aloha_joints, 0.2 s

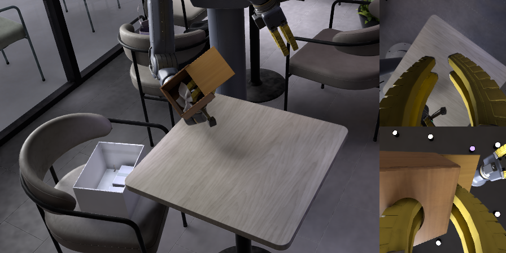R joints 19 0 -37 80 -151 -62 -150, 595 52 312, 44 30 85, -73 66 14, 2. L joints 110 40 -106 107 -130 139 125, 519 297 395, -17 38 -91, 91 42 0, 19. Camera 1761 401 1096, -74 -26 -62, -25 96 -10
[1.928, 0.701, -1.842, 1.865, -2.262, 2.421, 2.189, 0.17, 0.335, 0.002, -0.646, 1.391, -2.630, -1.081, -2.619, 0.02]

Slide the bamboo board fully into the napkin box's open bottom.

[1.942, 0.734, -1.859, 1.888, -2.267, 2.424, 2.175, 0.16, 0.319, 0.018, -0.661, 1.445, -2.603, -0.990, -2.585, 0.00]
